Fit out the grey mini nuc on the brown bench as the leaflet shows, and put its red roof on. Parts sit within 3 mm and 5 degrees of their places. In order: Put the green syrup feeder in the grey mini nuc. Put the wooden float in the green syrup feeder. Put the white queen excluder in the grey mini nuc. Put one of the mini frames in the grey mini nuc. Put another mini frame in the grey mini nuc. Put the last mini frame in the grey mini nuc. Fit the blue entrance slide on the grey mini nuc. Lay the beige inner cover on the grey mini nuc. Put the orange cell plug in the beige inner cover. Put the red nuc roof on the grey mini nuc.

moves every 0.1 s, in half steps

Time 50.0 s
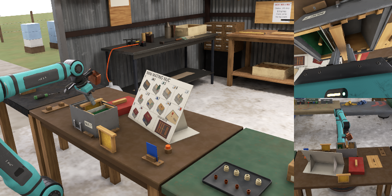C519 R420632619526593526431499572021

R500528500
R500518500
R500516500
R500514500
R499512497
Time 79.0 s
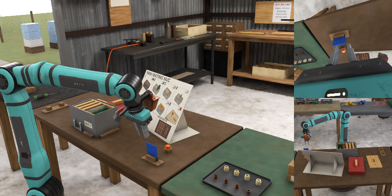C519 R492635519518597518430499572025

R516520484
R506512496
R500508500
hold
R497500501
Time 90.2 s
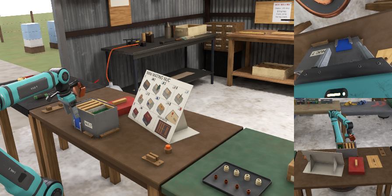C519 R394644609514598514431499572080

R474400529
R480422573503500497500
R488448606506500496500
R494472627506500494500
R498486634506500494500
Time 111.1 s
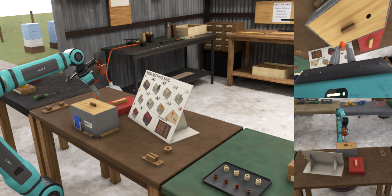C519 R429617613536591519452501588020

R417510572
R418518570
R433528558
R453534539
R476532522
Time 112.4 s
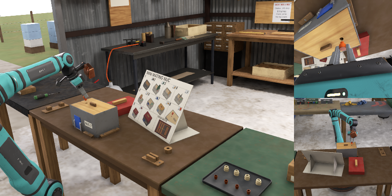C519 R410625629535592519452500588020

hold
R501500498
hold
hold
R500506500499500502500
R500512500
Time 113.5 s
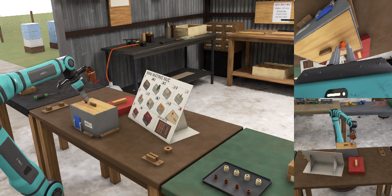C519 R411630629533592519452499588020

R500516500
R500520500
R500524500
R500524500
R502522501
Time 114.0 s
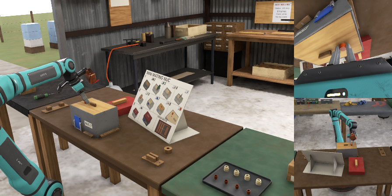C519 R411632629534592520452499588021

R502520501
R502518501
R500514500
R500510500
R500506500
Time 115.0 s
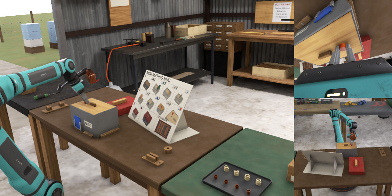C519 R411632629534592520452499587021

hold
hold
R498500499500500500525
hold
hold
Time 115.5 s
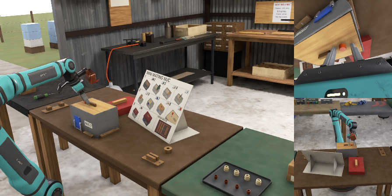C519 R411633629533592520452499588046

hold
hold
hold
R498482499
R500464500
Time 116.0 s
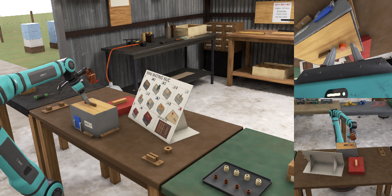C519 R411631629533592520452499588046

R504434506
R515420518498498499500
R538436546498494499500
R560472574498492499500
R574504594500490500500
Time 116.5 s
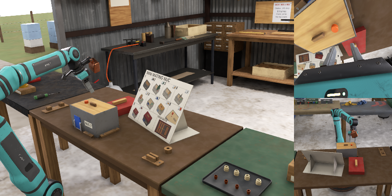C519 R418619639533592520448500586046

R577522599500490500500
R576530596501488498500
R576536595501488498500
R575542592501490498500
R572548589501490498500
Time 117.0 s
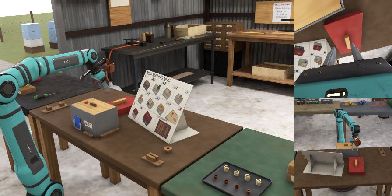C519 R436627661531592522441500581046

R565554578501492498500
R557558565503494499500
R542554545503496499500
R529546528
R515530513
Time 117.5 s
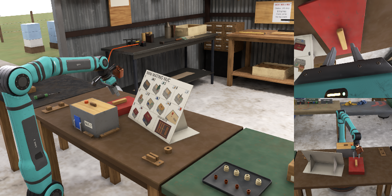C519 R447640674531592524438500579046

R507518504
R502508501
R501504498
hold
hold
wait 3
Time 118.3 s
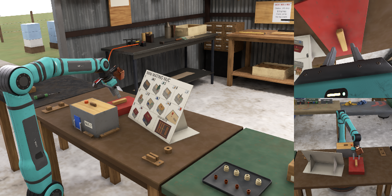C519 R448642674531592524438500579046

R504510501500500500503
R509522505
R512536508
R513538511
R511538510
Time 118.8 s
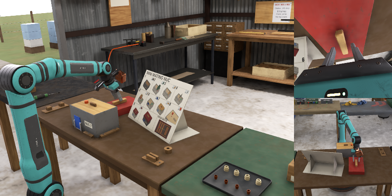C519 R450648676531592524438500579049

R510534508
R507524504
R504514501
R502504501
hold
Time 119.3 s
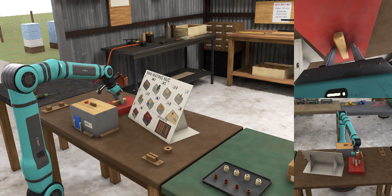C519 R452654677531592524438500579049

hold
hold
R498498499500500500463
hold
hold
hold
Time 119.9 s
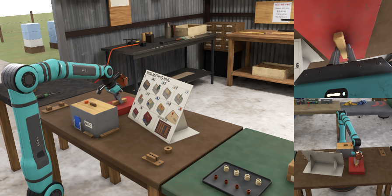C519 R451654677531592524438500579022

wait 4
R501478498
R501456498
R499420496500498500500
R494392492501496498500
R492372487501492498500
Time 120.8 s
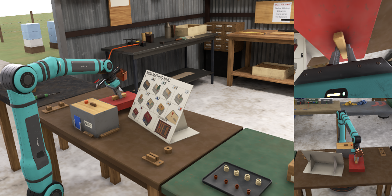C519 R451642677530592524437500578022

R489368482501486498500
R486374472500478500500
R481382462502470501500
R476406452502462501500
R471432446502458501500
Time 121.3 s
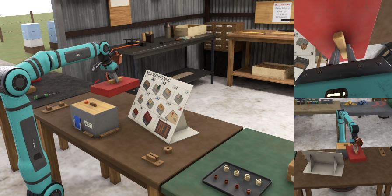C519 R448615670525592530423500564022

R469462446500456500500
R469478446500456500500
R469488446500456500500
R470490444500456500500
R471490442500456500500
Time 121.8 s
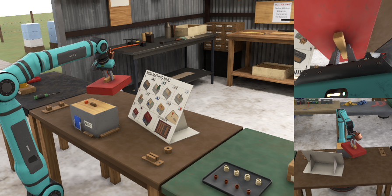C519 R441610658513592537405500533022

R470492444500456500500
R468492443500456500500
R468490443500456500500
R469490441500456500500
R471490442500456500500
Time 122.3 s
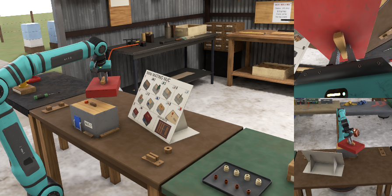C519 R434609645499592540400500497022

R471492442498456499500
R469490441498456499500
R469490441500456500500
R469492441500456500500
R469494441500458500500
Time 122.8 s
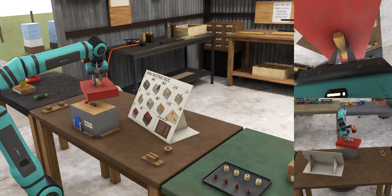C519 R428607633486592537406500465022

R469496441498458499500
R473500443497458501500
R475506448497460501500
R480514458500470500500
R485520470500480500500
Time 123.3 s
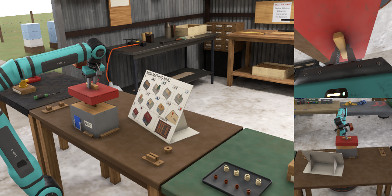C519 R421609620474592530425501434022

R490520480500490500500
R497514491
R499508497498498499500
hold
hold
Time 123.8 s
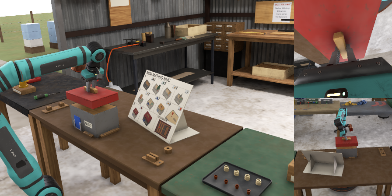C519 R420613618473592528428500431022

hold
hold
hold
R499508497
R499520497
R499530497
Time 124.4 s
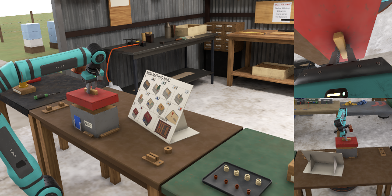C519 R420615618473592528428500431022

R499530497
R499530497
R499526497
R499522497
R499520497
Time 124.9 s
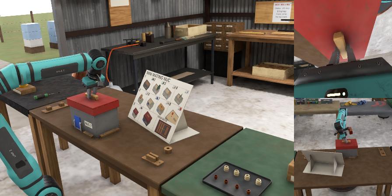C519 R420623618473592528428500431022

R499514497
R499510497
hold
R498500499
hold
hold
R499496497
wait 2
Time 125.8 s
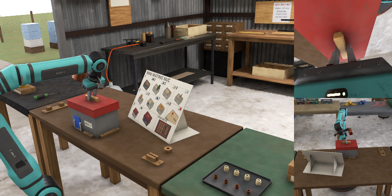C519 R420625618473592528428500431022

hold
R498498499500500500526
hold
hold
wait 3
R504484493500500500540
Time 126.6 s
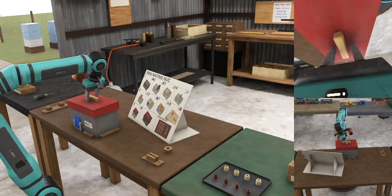C519 R420625618473592528428500431048

R509464486500500500540
R515438480500500500540
R520418477500500500531
R520406477
R518406478
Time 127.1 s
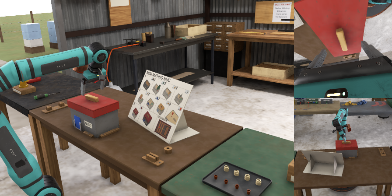C519 R424611614473592528428500431110

R512418483
R508436488
R504456493
R502472494
hold
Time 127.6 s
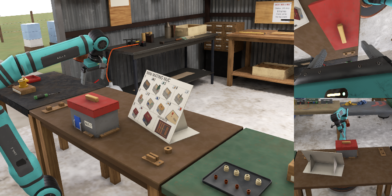C519 R426597612473592528428500431110

R499494497
hold
hold
hold
hold
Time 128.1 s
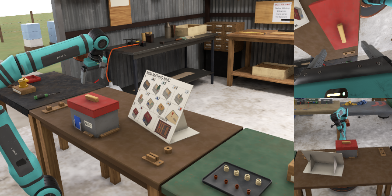C519 R426597612473592528428500431110

hold
hold
hold
hold
hold
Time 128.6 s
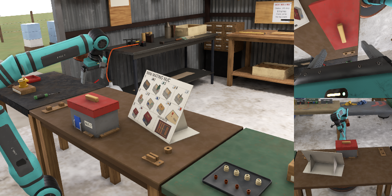C519 R426597612473592528428500431110

done
